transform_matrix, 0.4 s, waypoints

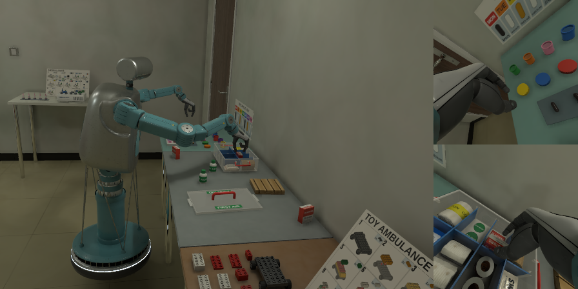R 726 -124 873, 2 21 -98, 100 -2 2, 19, tips 15 23 125, 15 71 126, 7 44 74. L 544 656 892, 1 0 -100, -98 -21 -1, 12, tips 15 -28 124, 15 -66 126, 6 -43 74. Base. Camera 162 -1910 1482, 22 93 -30, 98 -21 7
right matrix: 0.012 1.000 0.019 0.726 0.978 -0.015 0.209 -0.124 0.209 0.016 -0.978 0.873; gripper: 0.019; thumb: 0.015 0.023 0.125; index: 0.015 0.071 0.126; middle: 0.007 0.044 0.074
left matrix: 0.207 -0.978 0.006 0.544 -0.978 -0.207 -0.003 0.656 0.004 -0.005 -1.000 0.892; gripper: 0.012; thumb: 0.015 -0.028 0.124; index: 0.015 -0.066 0.126; middle: 0.006 -0.043 0.074
base: 0.000 0.000 0.000

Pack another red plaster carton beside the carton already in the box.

right matrix: 0.012 1.000 0.017 0.726 0.978 -0.016 0.208 -0.124 0.208 0.015 -0.978 0.891; thumb: 0.015 0.024 0.125; middle: 0.006 0.043 0.074
left thumb: 0.015 -0.027 0.124
